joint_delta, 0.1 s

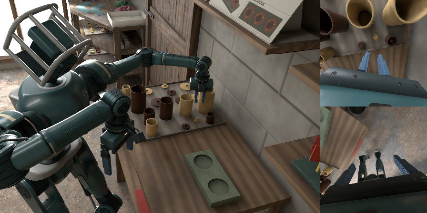R joints 125 35 -94 101 -59 100 -113, 397 -126 357, 0 0 -100, 0 -100 0, 110. L joints 79 80 -73 79 86 -96 110, 420 564 169, 0 2 -100, 93 38 1, 24. Torso joints 418. Base. Camera 778 -664 1024, -35 74 -58, 89 45 4

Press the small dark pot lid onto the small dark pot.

R500499500500500500500500 L445560481625528566570500 B500500500
